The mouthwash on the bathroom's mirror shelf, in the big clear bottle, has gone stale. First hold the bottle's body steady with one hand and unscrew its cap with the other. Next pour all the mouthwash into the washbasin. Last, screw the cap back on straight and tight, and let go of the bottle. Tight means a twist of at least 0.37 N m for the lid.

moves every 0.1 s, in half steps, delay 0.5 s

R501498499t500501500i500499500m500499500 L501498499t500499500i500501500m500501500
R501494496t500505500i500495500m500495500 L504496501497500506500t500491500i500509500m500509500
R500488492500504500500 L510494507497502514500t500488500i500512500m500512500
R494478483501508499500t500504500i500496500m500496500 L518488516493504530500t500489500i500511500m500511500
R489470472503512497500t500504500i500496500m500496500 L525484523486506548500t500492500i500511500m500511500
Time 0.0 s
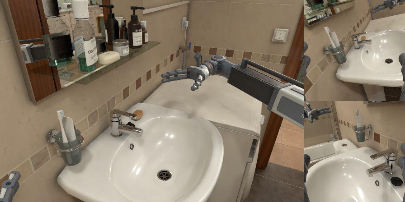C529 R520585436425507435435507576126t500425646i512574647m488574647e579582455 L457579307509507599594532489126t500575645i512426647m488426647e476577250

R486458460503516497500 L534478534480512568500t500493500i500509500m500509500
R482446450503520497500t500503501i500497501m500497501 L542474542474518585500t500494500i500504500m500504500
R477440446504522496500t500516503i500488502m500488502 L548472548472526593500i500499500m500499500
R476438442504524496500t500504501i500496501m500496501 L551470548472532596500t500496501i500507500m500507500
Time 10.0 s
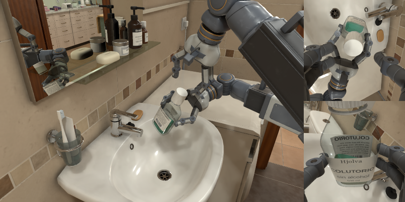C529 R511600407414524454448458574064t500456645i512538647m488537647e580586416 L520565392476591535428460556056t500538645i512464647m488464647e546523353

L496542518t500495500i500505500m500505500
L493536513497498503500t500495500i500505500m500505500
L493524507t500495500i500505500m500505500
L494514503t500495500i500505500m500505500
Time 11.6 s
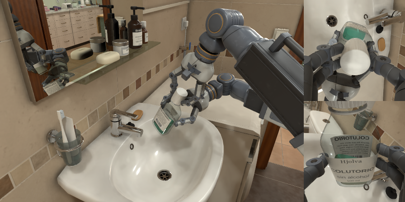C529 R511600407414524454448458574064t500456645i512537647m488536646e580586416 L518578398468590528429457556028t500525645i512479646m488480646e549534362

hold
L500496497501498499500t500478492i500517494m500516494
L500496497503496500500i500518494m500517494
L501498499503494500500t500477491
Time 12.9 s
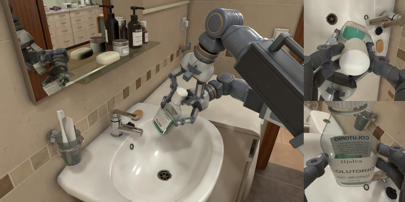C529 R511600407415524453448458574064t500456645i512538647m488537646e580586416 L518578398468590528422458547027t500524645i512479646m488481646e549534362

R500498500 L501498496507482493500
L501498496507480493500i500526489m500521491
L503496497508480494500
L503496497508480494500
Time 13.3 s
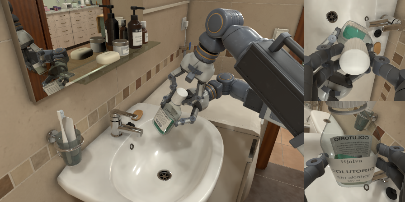C529 R511600406415524453448457574064t500456645i512537647m488537647e580586416 L518578398467590528417459537026t500524645i512479646m488482645e549534362

hold
hold
hold
L503496497504488496500
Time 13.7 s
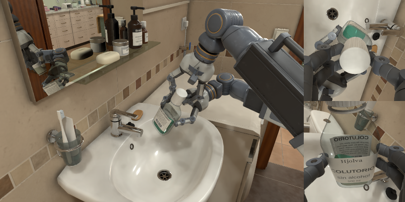C529 R511600406415524453447457573064t500456645i512537647m488537647e580586416 L518578398468590528412460527026t500524645i512479646m488483645e549534362

L503496497506482494500
L503496497507480493500
L503496497508478494500
L501496496508478494500
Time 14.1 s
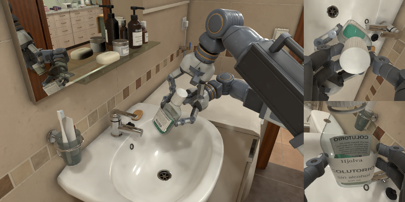C529 R511600406415524453447457573064t500456645i512537647m488537647e580586416 L517578398468590528411461522026t500524645i512479646m488483645e549534361

L501496496507480493500
L501496496508478492500
L503496497510472490500
L503496497513468490500
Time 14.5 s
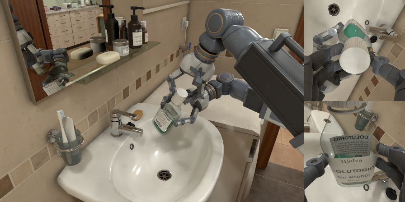C529 R511600406415524453447457573064t500456645i512537647m488537647e580586416 L518578398467590528407464510026t500524645i512479646m488483645e549534362

L503498497514462489500m500519492
L504498496517450486500
L504496496521440482500
L504496496527424476500
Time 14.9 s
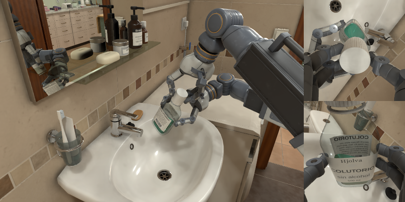C529 R511600406414523454448457574064t500456645i512537647m488536646e580586416 L517578398468590528405470489026t500524645i512478646m488484645e548534362

L504496496533412470500
L504496496534406469500
L504496496535404470500i500528488
L503496497535404470500
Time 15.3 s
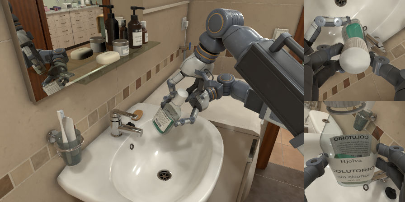C529 R511600406414523454449457574064t500456645i512537647m488536646e580586415 L517578398467590528415485450026t500524644i512478646m488484645e549534362

L503496497534404469500
L504496496534404469500
L504496496535404470500
L506496497535404470500
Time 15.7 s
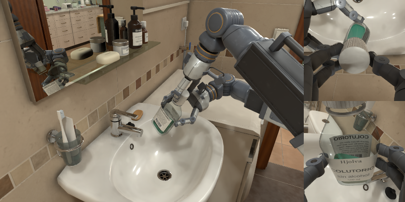C529 R511600406414523454449457574064t500456645i512537646m488536646e581586415 L517578398467590528468517407026t500524644i512478646m488483645e549534361

L504496499535404470500
L503494497534404469500
L503494497534406469500
L504494499535406470500
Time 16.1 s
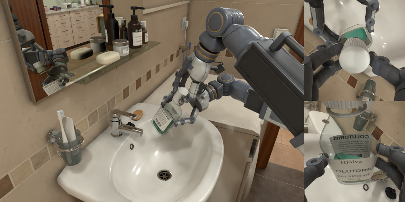C529 R511600407414523454449457575064t500456645i512537646m488536647e580586416 L517578398467590528533539414026t500524644i512478646m488483645e549534361

L504494499535404470500
L504494499534404469500
L504494499535406468500
L503494500537406469500
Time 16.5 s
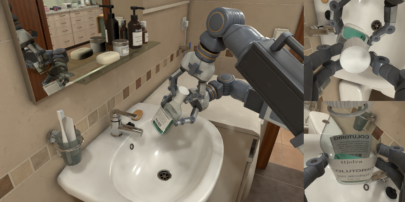C529 R511600407414523454449459575064t500456645i512537646m488536647e580586416 L518578398467590528589539478026t500524644i512478646m488484645e549534361

L503492500535404470500
L503492500534406469500
L504492499535406470500
L503492497535404470500
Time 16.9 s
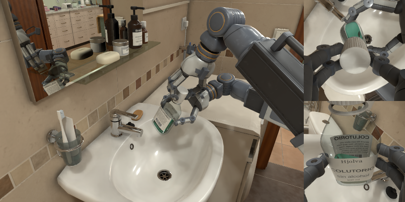C529 R511600407414523454449459575064t500456645i512537647m488536646e580586416 L518578397467590528585515551026t500524644i512478646m488483645e549534361

L501496499534408472500i500528487m500519493
L501498499528424475500
L501498499521444482500
L500496497511468492500
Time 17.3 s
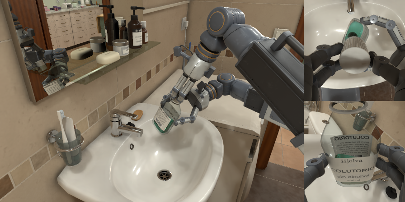C529 R511600407414523454449459575064t500456645i512537647m488536646e580586416 L518577398467590528529482594026t500524644i512478646m488483645e549533361

hold
hold
L504490496
L507480493
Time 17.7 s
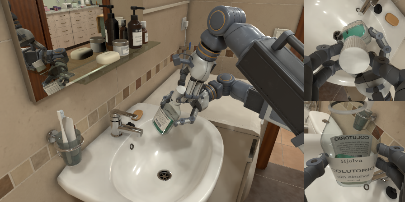C529 R511600407414523454449458575064t500456645i512537647m488536646e580586416 L518577398468590528477463590026t500523644i512478646m488483645e549533361

L511468489
L514460486
R501496499501498501500 L516458487
L516462487
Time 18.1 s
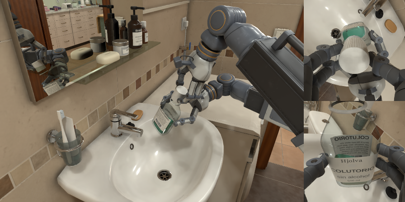C529 R511600407414523454449458575064t500456645i512537647m488536646e580586416 L519576397467590528475463589026t500523644i512478646m488483646e550533361

R500496503506500503500 L511470489
R496496507513500507500 L506482492
R490496516521500516500 L503490497
R484496524531502523500
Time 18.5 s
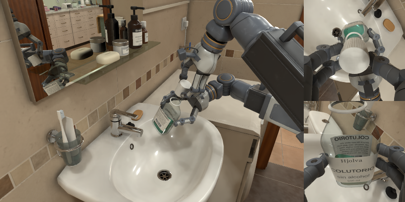C529 R511600407414523454449458575064t500456645i512537647m488536646e580586416 L521569395467590528475463589026t500523644i512478646m488483646e552526359

R483506540541504527500
R483516557547506527500 L501498496
R486528568545508525500
R489532568542510525500
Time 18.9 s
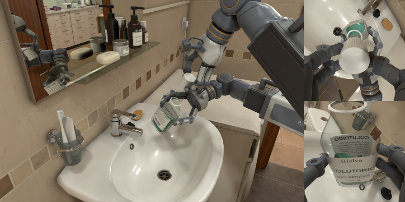C529 R509600409413521457452445569064t500456645i512537647m488536646e580587417 L522565394467590528475463589026t500523644i512478646m488483646e553523358

R491536568540512523500
R491538568538512521500
R491536568537512520500
R491534565535512518500
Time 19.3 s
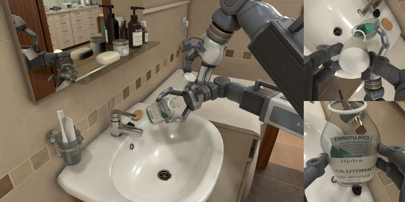C529 R505605423407516467469418547064t500456645i512537647m488536646e578592422 L522565394467590528475463589026t500523644i512478646m488483646e553523358

R493526549528510514500
R496516533521506510500
R499504513524502507500 Lt500470486i500529486
R500498500527500504500
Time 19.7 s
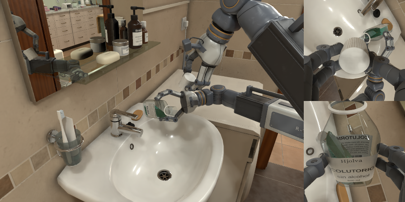C529 R503612436403510477484405527064t500456645i512537647m488536646e578603430 L522565394467590528475463589026t500523644i512478646m488483646e553523358

R500494494530500504500t500532493i500476494m500476494
R500494494530498504500
R501494493528498506500
R501492490530498507500
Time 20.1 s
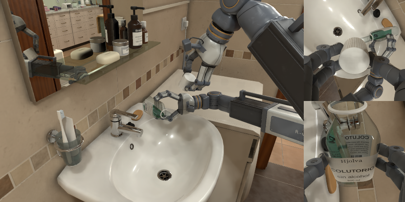C529 R502617444402505483494400505064t500456645i512537647m488536646e577609435 L522565394467590528475463589026t500524644i512478646m488483646e553523358

R501490487531498506500
R501490487530498504500
R503488486530500504500
R504488484531500506500
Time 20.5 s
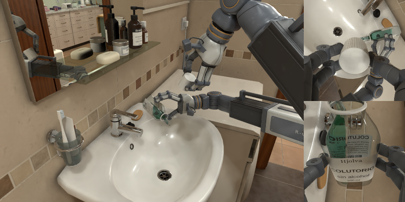C529 R502617444402505483497401486063t500456645i512537646m488536646e577608434 L522565394467590528475463589026t500524644i512478646m488483646e553523358

R506488480531498506500
R504488479528498506500
R506488477528498506500
R506488475530498504500
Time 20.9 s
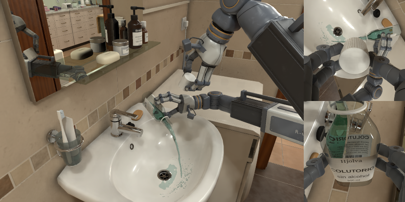C529 R502615441402505483501407464063t500456645i512537646m488536646e577607432 L522565394467590528475463589026t500524644i512478646m488483646e553523358

R507488473530498504500
R507488470531498506500
R509488469531498506500
R509488469528498506500
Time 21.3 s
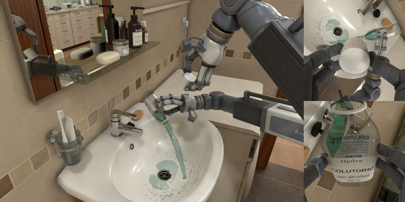C529 R503613437402505483505417444063t500456645i512537646m488536646e578606428 L522565394467590528475463589026t500524644i512478646m488483646e553523358

R509490469528500506500
R509490466530500504500
R510490467527498504500
R507490473524498504500
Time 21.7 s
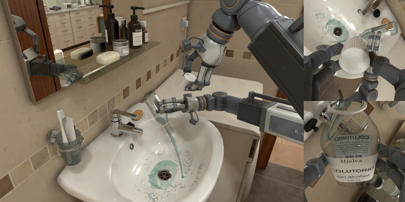C529 R504611431402505483509433426063t500456645i512537646m488536646e580604422 L522565394467590528475463589026t500524644i512478646m488483646e553523358

R506492480517498503500
R504494487510500501500
R503496494504500501500
hold
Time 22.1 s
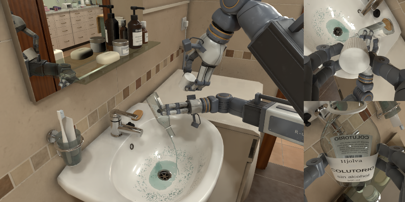C529 R507609424402505483512452413063t500456645i512537646m488536646e583602416 L522565394467590528475463589026t500524644i512478646m488483646e553523358

hold
hold
hold
hold
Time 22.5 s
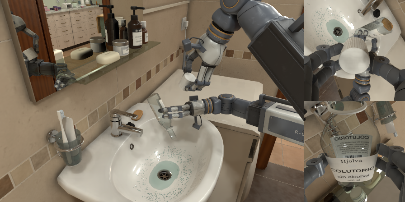C529 R507609422402505483513459410063t500456645i512537646m488536646e583601413 L522565394467590528475463589026t500524644i512478646m488483646e553523358

hold
hold
R500498497497500500500 L501498499501500499500
R499496501490500499500
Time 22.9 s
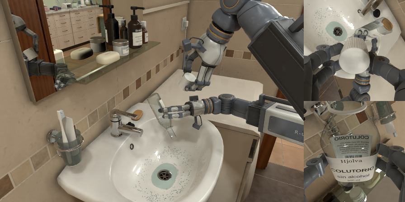C529 R507609422402505483513459410063t500456645i512537646m488536646e583602413 L522565394467590528475463589026t500524644i512478646m488483646e553523358

R497494508479500496500 L497496497501502496500
R497490520459502490500 L496496496501504493500
R494488528439504487500 L496496496503504489500
R493486535422504484500 L493498496503506486500
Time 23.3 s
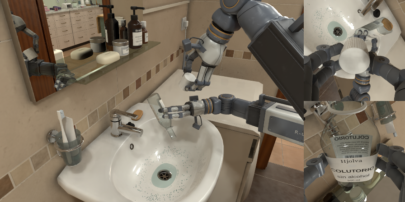C529 R507609422402505483513458410063t500456645i512537646m488536646e583602413 L523565394468590528475463589026t500524644i512478646m488483646e553523358

R491486537412504483500 L490498496504508484500
R493486535407504480500 L490498496506508483500
R494484528407502477500 L490496493507508482500
R497484511408500476500 L490496493506508480500
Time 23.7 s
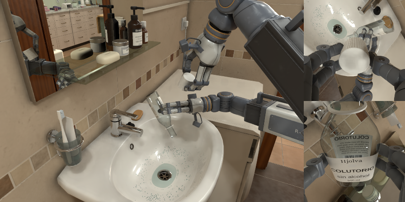C529 R506607426402506483508433427063t500456645i512537646m488536646e582600417 L522565394473591530475463589026t500524644i512478646m488483646e549522357

R499484490411500473500 L492496494504506482500
R504484456417496467500 L493498496504506484500
R510486428422490465500 L494498494504506487500
R514488412431488465500 L496498496503504492500
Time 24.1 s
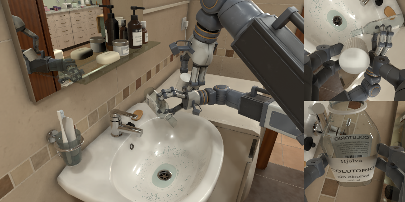C529 R504605434403509480492401494063t500456645i512537646m488536646e579597426 L520565393489593535475463589026t500524644i512478646m488483646e540521354

R517488412438488466500
R521488425448490470500 L500498497501500499500
R523490443458494475500
R520492463469498480500
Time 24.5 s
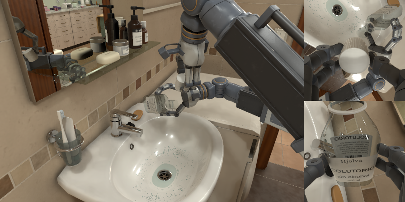C529 R505602423407518468468420550063t500456645i512537646m488536646e578591424 L518565392501592538475463589026t500524644i512478646m488483646e532521353

R514492477482498487500
R508494489492498494500
hold
hold
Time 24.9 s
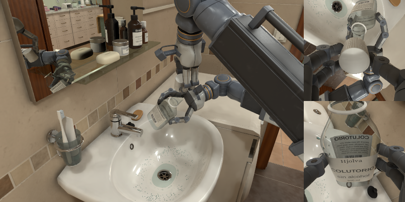C529 R510601408413523456450451572063t500456645i512537646m488536646e579587417 L518565392502592539475463589026t500524644i512478646m488483646e531521352

L506504503499500501500
L510512507499500504500
L507516507
L500514503
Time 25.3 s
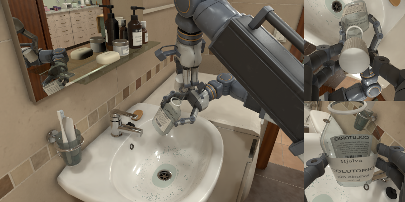C529 R511600406415524454448458574063t500456645i512537646m488536646e580586416 L518565392502592539475463589026t500524644i512478646m488483646e531521352

L499510501
L500506500
L501504501
L504502501
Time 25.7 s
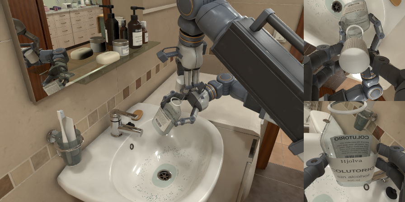C529 R511600407415524454448458574063t500456645i512537646m488536646e580586416 L519568394500592538475463590026t500524644i512478646m488483646e533523353

L504502501
L506500500
L506500500
L507500501
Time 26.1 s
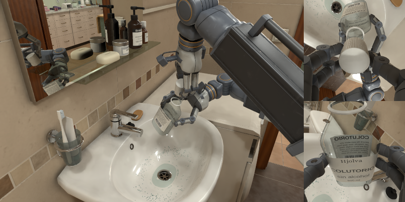C529 R511600407415524454448458574063t500456645i512537646m488536646e580586416 L518570394500592538475463590026t500524644i512478646m488483646e532525354

L506500500500498500500
L506498500499498504500
L506500500499496510500
L506502500497494514500
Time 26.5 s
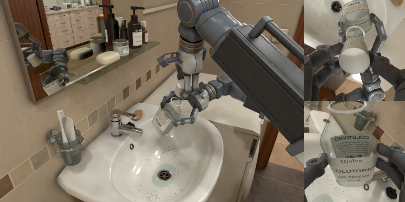C529 R511600407415524454448458574063t500456645i512537646m488536646e580586416 L519570395500592538475463590026t500524644i512478646m488483646e533526354

L506502500496494516500
L504500501494492517500
L504502501494492517500
L504502501494494517500
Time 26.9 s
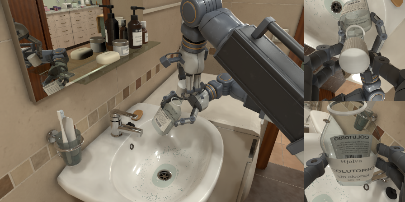C529 R511600407415524454448458574063t500456645i512537646m488536646e580586416 L520571395496593538475463589026t500524644i512478646m488483646e536526355

L504502501496494516500t500470487i500530486m500518493
L503502500496492516500
L501502499496494516500
L500500500497496514500
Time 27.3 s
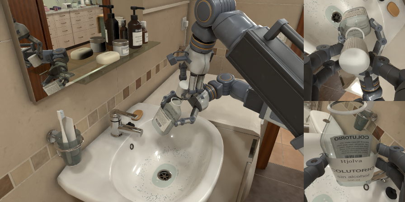C529 R511600407415524454448458574063t500456645i512537646m488536646e580586416 L521572396481593533475463589026t500524644i512478646m488484646e543527357

hold
hold
hold
L497508500500498500500
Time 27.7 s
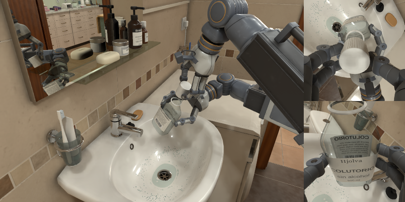C529 R511600407415524454448458574063t500456645i512537646m488536646e580586416 L521573396469591529475463590026t500524644i512478646m488484646e550529359

L494520503
L493524507
L493522507
L493516504
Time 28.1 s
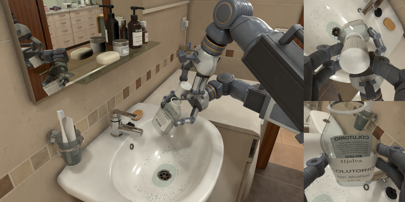C529 R511600407415524454448458574063t500456645i512537646m488536646e580586416 L520573396467590528475463589026t500524644i512478646m488484646e551530360

L496508501499504501500
L500504500493522507500
L501502499486544514500
L500502497476568521500
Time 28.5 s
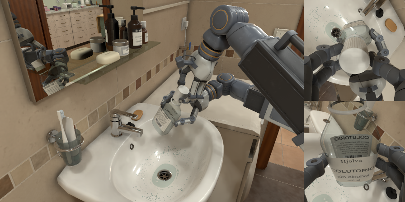C529 R511600407415524454448458574063t500456645i512537646m488536646e580586416 L519578398467590528474463589026t500524644i512478646m488484646e550534361

L499502496467586527500
L497502497465596530500
L499502499466598531500
L499500499466598531500
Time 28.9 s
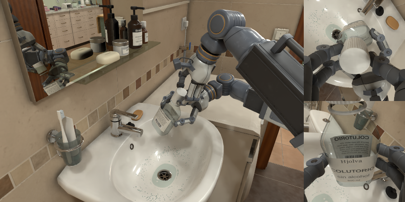C529 R511601407415524454448458574063t500456645i512537646m488536646e580586416 L518579398467590528498469595026t500524644i512478646m488484645e550535361

L499500499465596530500
L499500499465596530500
L497500500465598530500
L497500500465598530500
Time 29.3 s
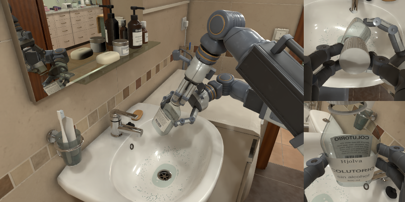C529 R511601407415524454448458574063t500456645i512537646m488536646e580586416 L518579397467590528557496582026t500524644i512478646m488484645e549535361

L499500501465598530500
L499500501465598530500
L499500501465598530500
L499500501465598530500
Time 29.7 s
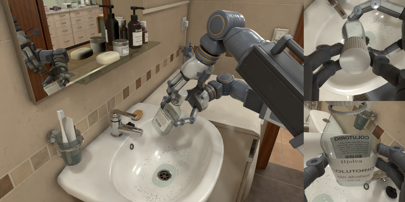C529 R511601407415524454448458574063t500456645i512537646m488536646e580586416 L517579397467590528594531512026t500524644i512478646m488484645e549535361

L500500503465596530500
L500502503465596530500
L500502503463598528500
L500502503463598528500
